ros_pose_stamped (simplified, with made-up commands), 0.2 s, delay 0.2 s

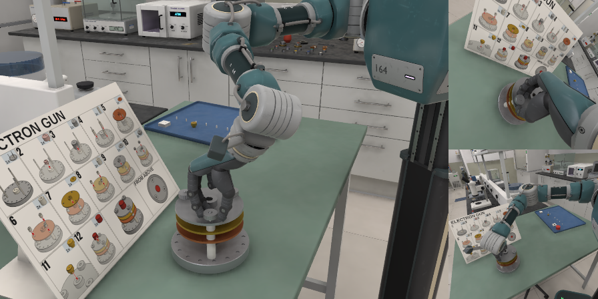R 545 52 121, 0 2 -100, 44 -90 -1, 23, tips 13 25 124, 25 62 126, 6 64 126, -11 43 56, -22 42 51. Base. Camera 805 635 523, -40 -82 -41, -90 44 -1
pose: {position: {x: 0.5454, y: 0.0524, z: 0.1205}, orientation: {x: -0.974, y: -0.227, z: -0.003, w: 0.008}}
gripper: {position: 0.0227}
thumb: {thumb_x: 0.0134, thumb_y: 0.0252, thumb_z: 0.1238}
index: {index_x: 0.0254, index_y: 0.0622, index_z: 0.1261}
middle: {middle_x: 0.0061, middle_y: 0.0636, middle_z: 0.1258}
ring: {ring_x: -0.0105, ring_y: 0.0429, ring_z: 0.0563}
little: {little_x: -0.0219, little_y: 0.0416, little_z: 0.0512}
base: {forward: 0.0000, left: 0.0000, turn_left: 0.000}

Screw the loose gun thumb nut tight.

pose: {position: {x: 0.5440, y: 0.0537, z: 0.1205}, orientation: {x: -0.888, y: -0.460, z: 0.001, w: 0.008}}
gripper: {position: 0.0323}
thumb: {thumb_x: 0.0148, thumb_y: 0.0235, thumb_z: 0.1239}
index: {index_x: 0.0231, index_y: 0.0721, index_z: 0.1239}
middle: {middle_x: 0.0061, middle_y: 0.0693, middle_z: 0.1255}
ring: {ring_x: -0.0104, ring_y: 0.0404, ring_z: 0.0651}
little: {little_x: -0.0211, little_y: 0.0398, little_z: 0.0578}
base: {forward: -0.0001, left: 0.0000, turn_left: 0.000}
